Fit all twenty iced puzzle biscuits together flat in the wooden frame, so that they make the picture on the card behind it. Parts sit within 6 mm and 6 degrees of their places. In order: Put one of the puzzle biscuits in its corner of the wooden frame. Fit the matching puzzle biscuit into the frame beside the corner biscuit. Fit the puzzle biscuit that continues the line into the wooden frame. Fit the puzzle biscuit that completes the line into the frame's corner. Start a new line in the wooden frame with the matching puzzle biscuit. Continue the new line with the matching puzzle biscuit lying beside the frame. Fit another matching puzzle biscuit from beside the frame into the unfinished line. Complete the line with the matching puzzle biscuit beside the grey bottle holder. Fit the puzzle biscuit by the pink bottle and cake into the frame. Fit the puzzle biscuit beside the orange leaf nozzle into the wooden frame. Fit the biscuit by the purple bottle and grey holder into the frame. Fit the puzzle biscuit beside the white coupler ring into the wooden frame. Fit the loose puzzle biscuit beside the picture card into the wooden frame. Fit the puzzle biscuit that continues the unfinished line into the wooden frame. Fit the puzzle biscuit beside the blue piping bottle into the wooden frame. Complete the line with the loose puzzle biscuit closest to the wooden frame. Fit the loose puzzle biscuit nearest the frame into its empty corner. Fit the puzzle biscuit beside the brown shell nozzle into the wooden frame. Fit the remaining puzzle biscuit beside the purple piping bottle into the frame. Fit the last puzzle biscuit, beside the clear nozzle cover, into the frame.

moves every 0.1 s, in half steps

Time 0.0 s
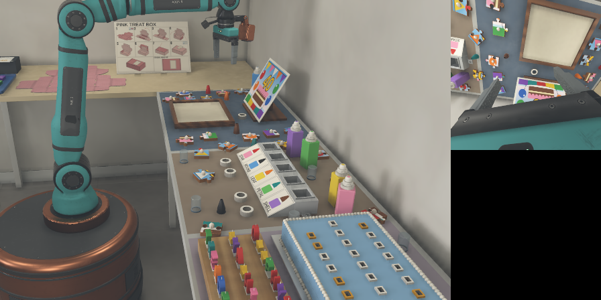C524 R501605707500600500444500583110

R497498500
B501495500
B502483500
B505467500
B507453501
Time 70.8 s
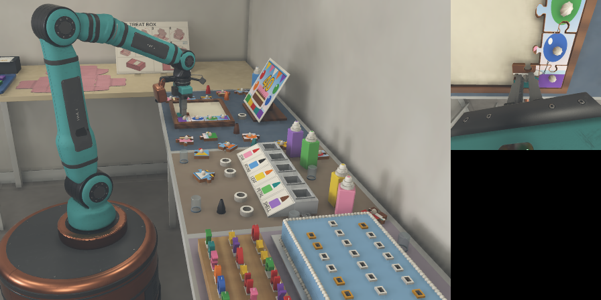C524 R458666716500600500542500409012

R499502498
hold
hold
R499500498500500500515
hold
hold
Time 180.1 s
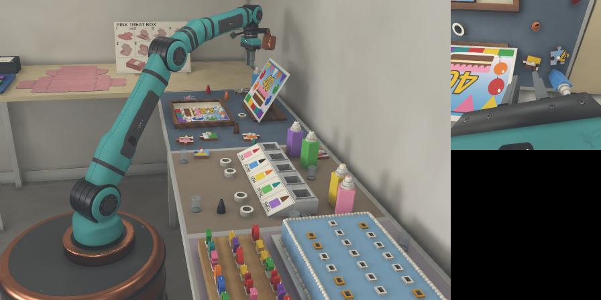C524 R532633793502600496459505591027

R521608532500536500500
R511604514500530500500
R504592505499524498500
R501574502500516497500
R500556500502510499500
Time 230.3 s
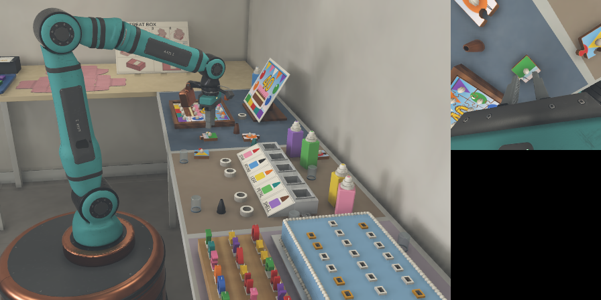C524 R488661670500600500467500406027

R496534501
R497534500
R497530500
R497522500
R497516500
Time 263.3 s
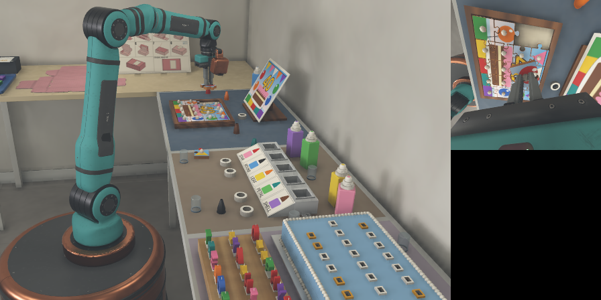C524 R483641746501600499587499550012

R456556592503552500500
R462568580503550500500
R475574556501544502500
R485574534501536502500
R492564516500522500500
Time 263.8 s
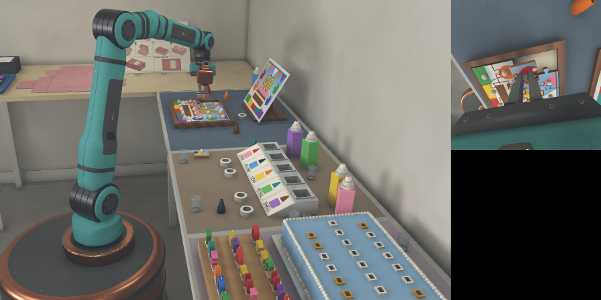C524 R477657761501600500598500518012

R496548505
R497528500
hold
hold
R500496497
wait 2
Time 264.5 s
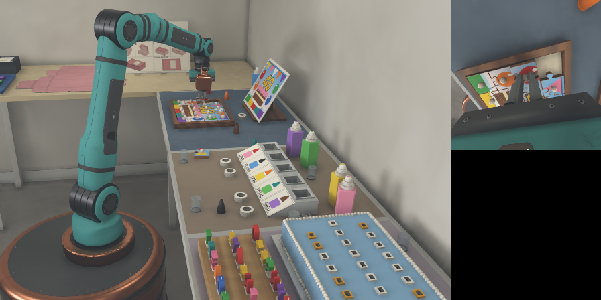C524 R476662761501600500599499516012

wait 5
R499496496
hold
hold
hold
R500498497
hold
R502500496
R500504497
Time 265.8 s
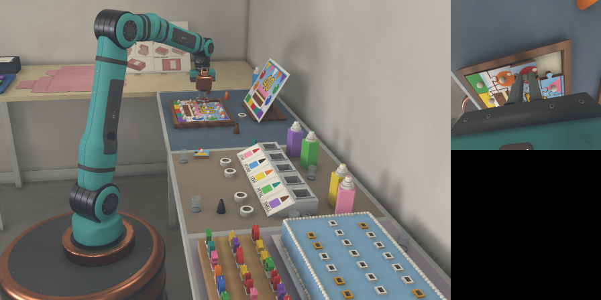C524 R477662761501600500599499516012

R500508497
R499510498
R499510498
R498508497
R498508497
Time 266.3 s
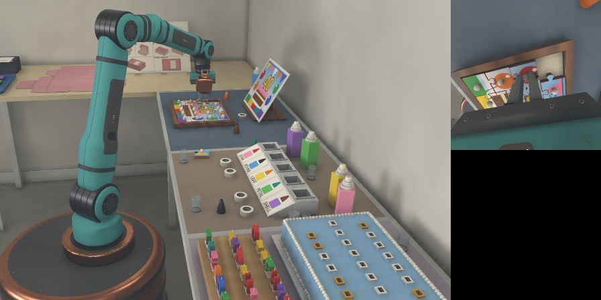C524 R477665761501600500599499516012

hold
R500502497
R500500497
hold
hold
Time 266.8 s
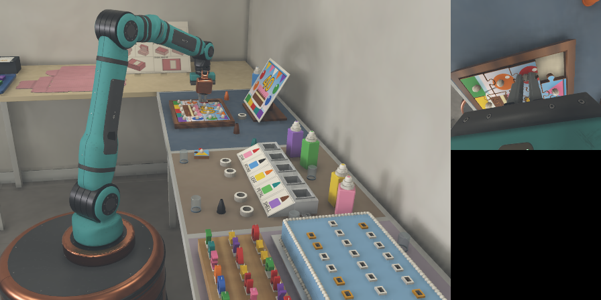C524 R477666760501600500599499516012

R499500498500500500515
hold
hold
hold
R499486498
R500466497
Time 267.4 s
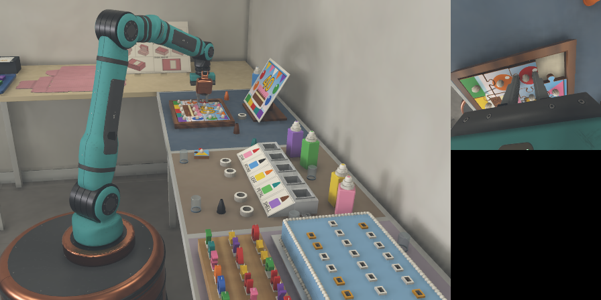C524 R477666761501600500599499516027

R500452480
R500446450
R501452414
R502462389
R503474373
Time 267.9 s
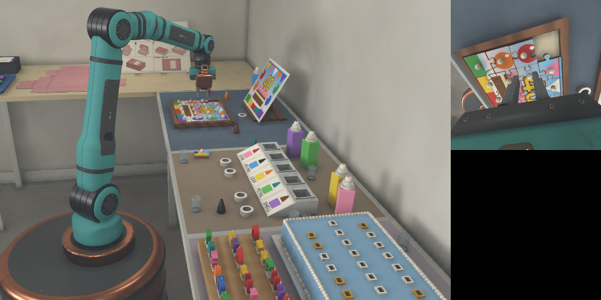C524 R477657749501600500599499516027

R503482366
R503488363500498500500
R503490363
R505492362
R503494363
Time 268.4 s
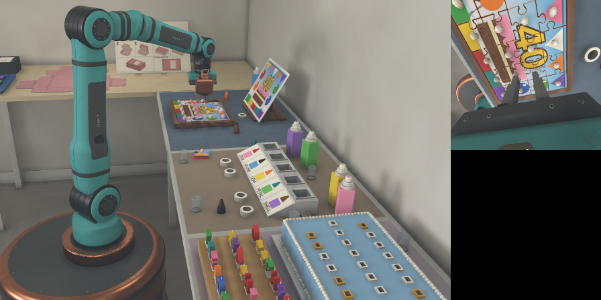C524 R478654720501600501599499517027

R503494363
R503496363
R505496362
R505498362498498501500
R504498365
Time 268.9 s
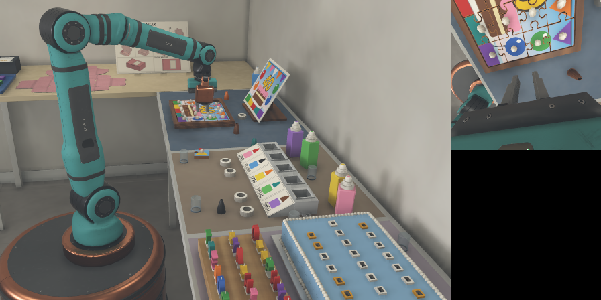C524 R479654690500600501599500517027

R504498365
R504500365
R503500363499500498500
R506500364
R503502363
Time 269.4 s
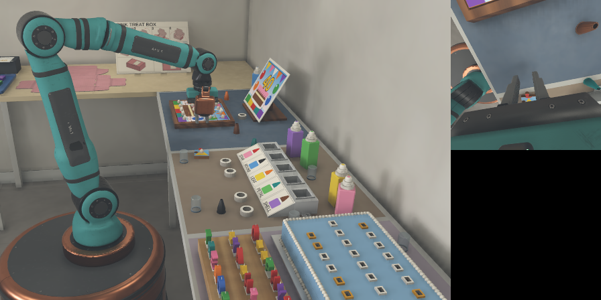C524 R480654661500600501598500518027

R505502366
R503504373497498500500
R504506388
R503510403
R503516430
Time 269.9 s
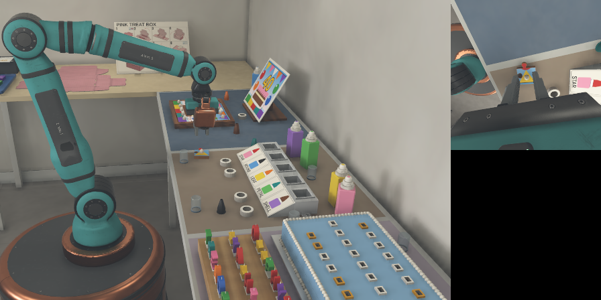C524 R481656635500600501598500519027

R502524459
R501524482
hold
hold
hold
hold
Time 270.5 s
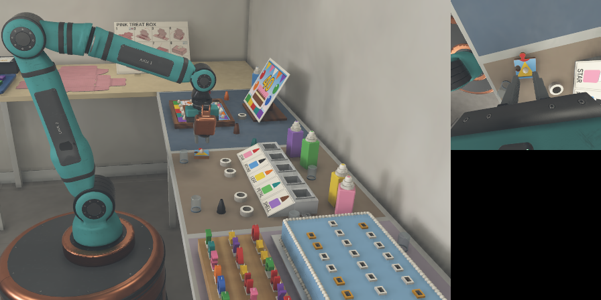C524 R482660629500600500598500519027

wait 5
R498500501
hold
hold
hold
R497508500
R497518500
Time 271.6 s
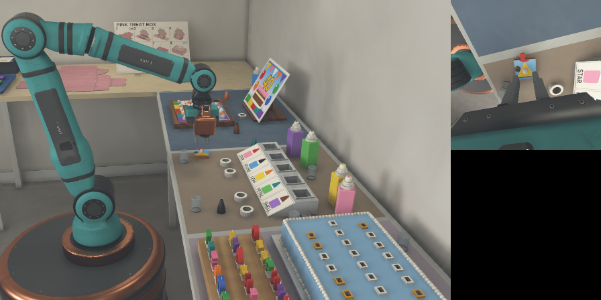C524 R482660629500600500598500519027

R497528500
R497532500
R497532500
R497530500
R497522500
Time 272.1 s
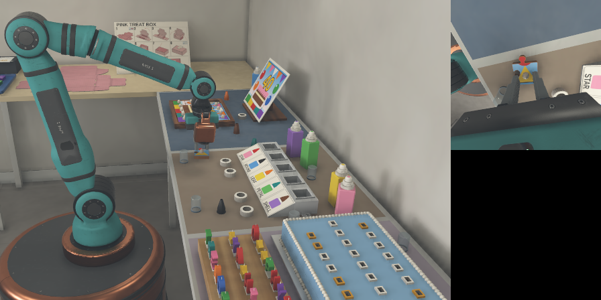C524 R482667629500600500598500519027

R497516500
hold
R500504500
hold
R499500498500500500483
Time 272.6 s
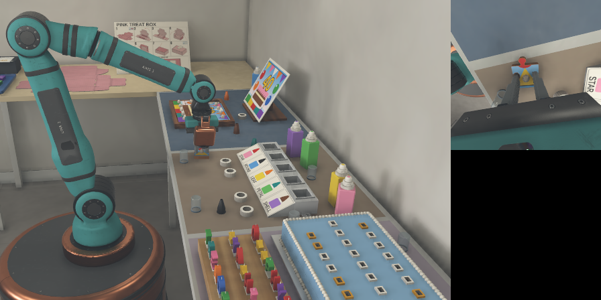C524 R481670629500600500598500519027

hold
hold
R498498501
hold
hold
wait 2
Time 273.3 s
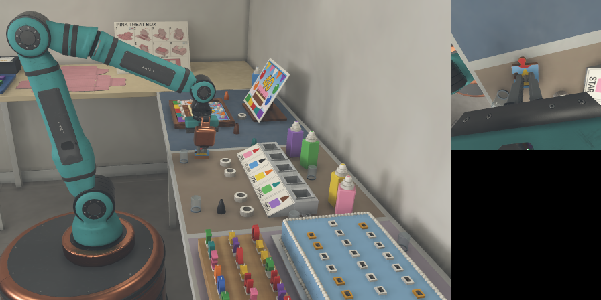C524 R481670629500600500598500519012

R499478498
R498458501
R499430506502498499500
R499418518500492500500
R502424556500480500500
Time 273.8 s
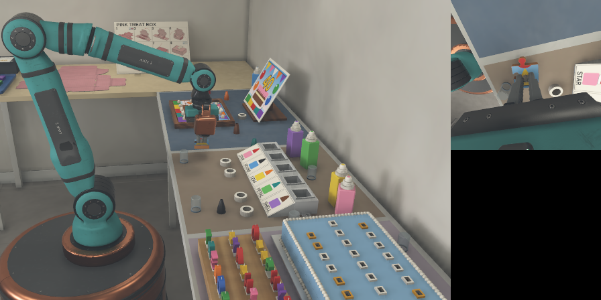C524 R482658631500600500598500521012

R505446594500470500500
R506468622500460500500
R507480630500456500500
R505488631501454502500
R505492628503454500500
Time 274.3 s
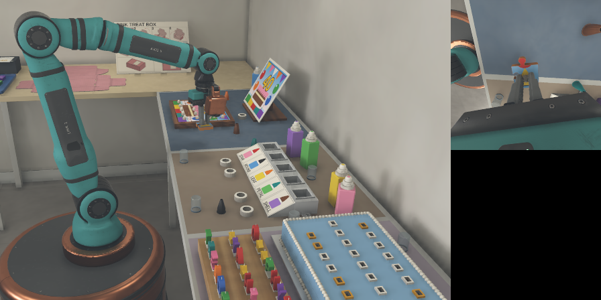C524 R483652657500600499587500549012

R506494625503454500500
R506494622503452500500
R507496620503452500500
R505496618503452500500
R506498615502454499500
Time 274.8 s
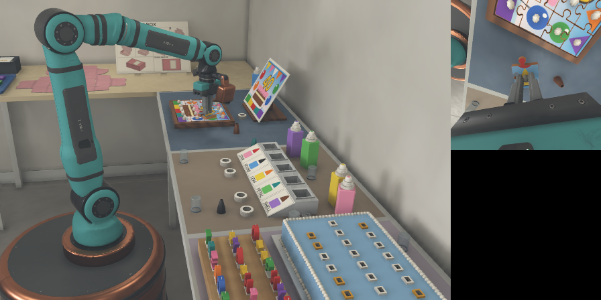C524 R485651684500600500564500577012

R506498615500454500500
R506500615500454500500
R506500615501454502500
R506500615503454500500
R506500615503452500500
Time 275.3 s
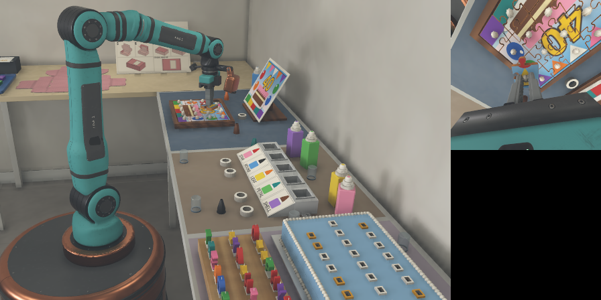C524 R486651709500600499534501594012

R506500615502452499500
R507502617502454499500
R507502620500454500500
R508504621501454502500
R509504626501454502500
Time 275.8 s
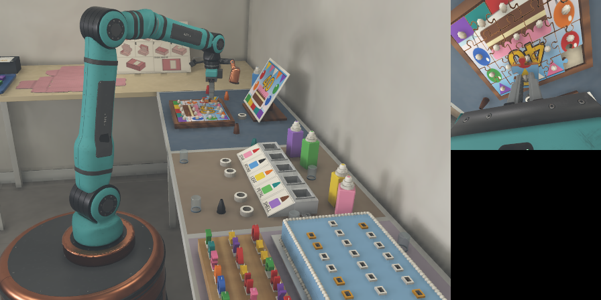C524 R488652735500600499499501600012

R509508626503454500500
R507512624502458499500
R506516612502462499500
R504524592502470499500
R503532568503478500500
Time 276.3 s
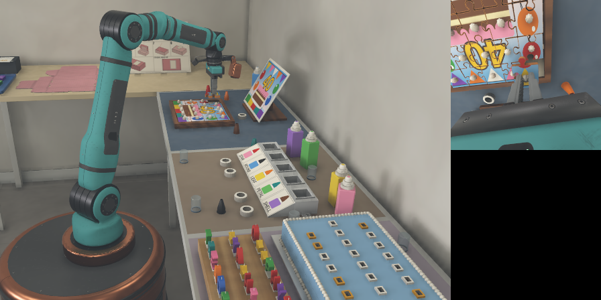C524 R489656760501600499470501595012

R502536536503486500500
R501534514
R500522500
R499510498
hold
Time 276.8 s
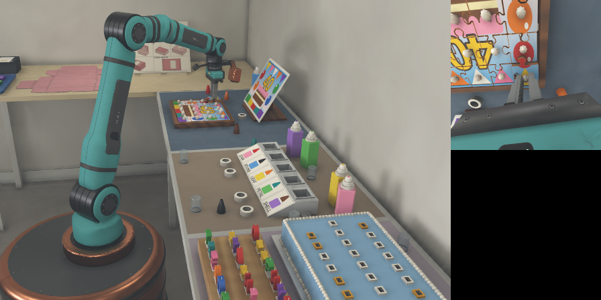C524 R490662764500600500466500594012

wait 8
R500496497
hold
hold
hold
R500500497
R500504497
R500508497500502500500
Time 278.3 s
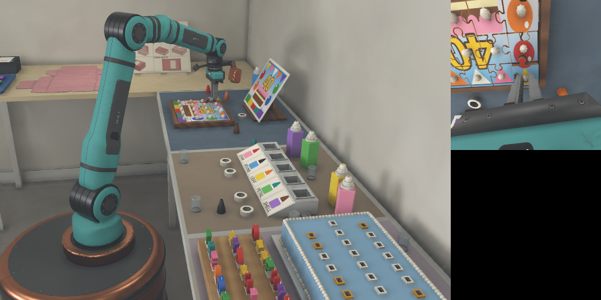C524 R490663763500600500466500594012

R499510498
R498510497
R498508497
R499508498
R499506498
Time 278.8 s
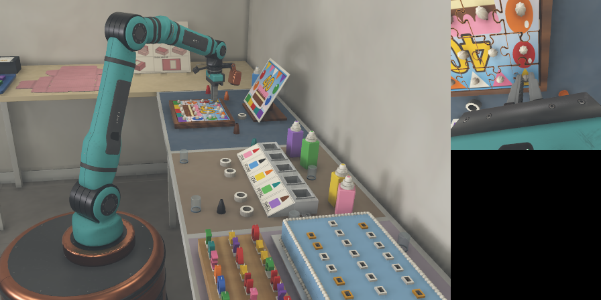C524 R490666763500600500467500594012

R499504498
R499500498
hold
hold
R499498498500500500515
hold
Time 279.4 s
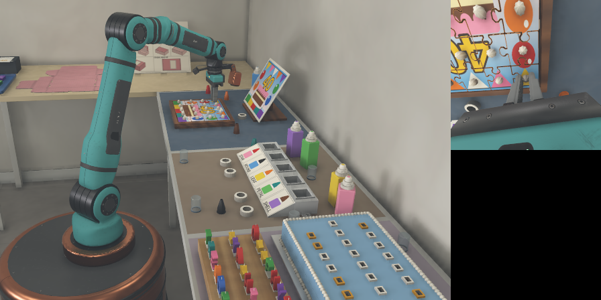C524 R490666763500600500467500594024

hold
hold
R500486497
R500470497
R500444497
R498420497
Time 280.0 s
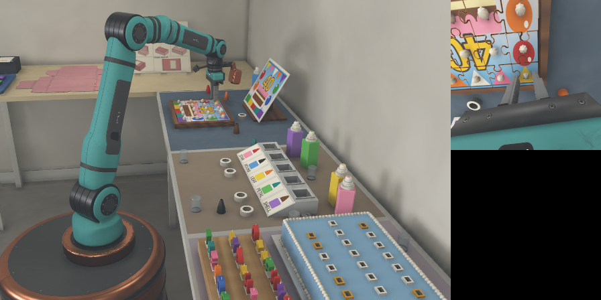C524 R490662763500600500467500594027

R498400494
R498384494
R499376488
R498370484
R498372474
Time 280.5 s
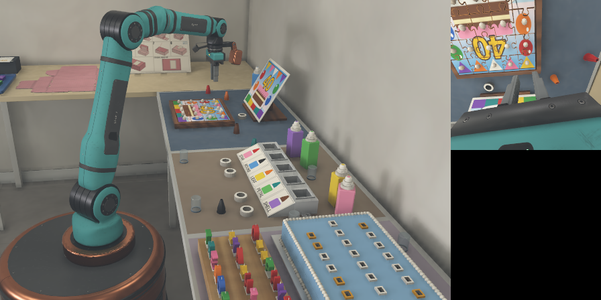C524 R490638762500600500467500594027

R497376462
R497394442
R496422424
R496456414
R497480415
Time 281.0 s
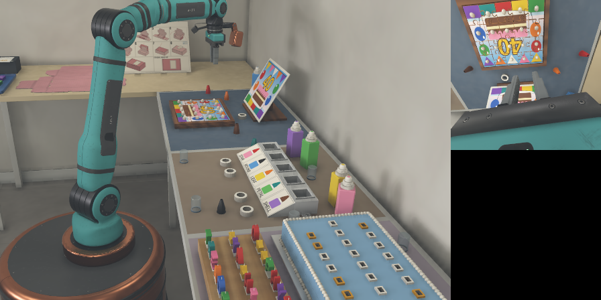C524 R490618750500600500467500594027

R498492430
R497498445
R499496461
R499498478
hold
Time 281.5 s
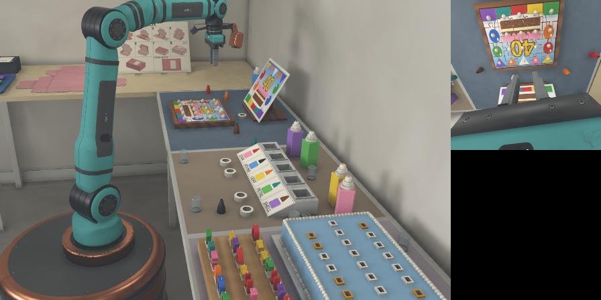C524 R489618739500600500467500594027

hold
hold
hold
hold
hold
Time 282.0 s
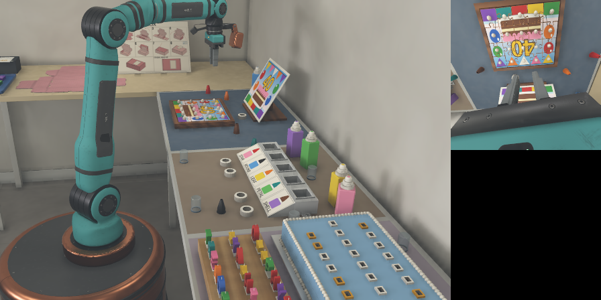C524 R489618739500600500467500594027

hold
hold
hold
hold
hold
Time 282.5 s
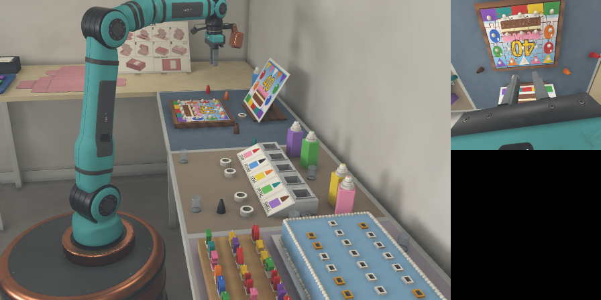C524 R489618739500600500467500594027

done
